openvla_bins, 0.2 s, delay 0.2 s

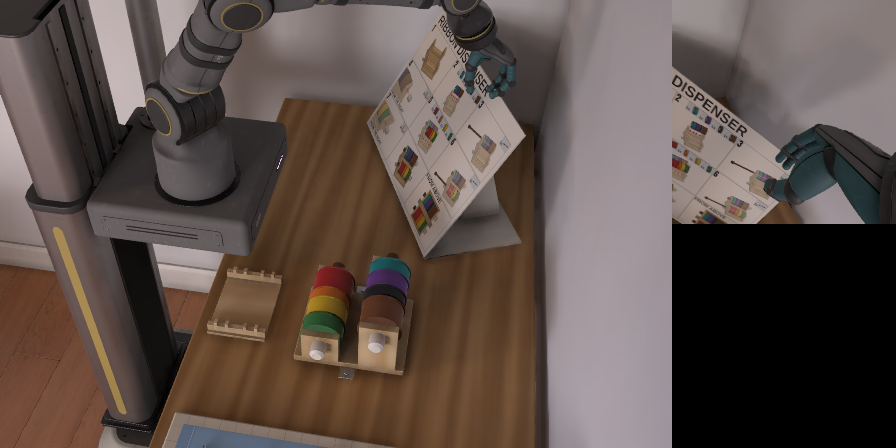R 240 -224 1263, -18 64 75, 98 3 21, 23, tips 13 22 104, 17 57 105, 3 58 105. Base. Camera 1024, 0 -71 -70

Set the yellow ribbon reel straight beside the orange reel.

136 109 160 119 118 129 81 128 128 128 128 128 128 128 129 128 128 128 128
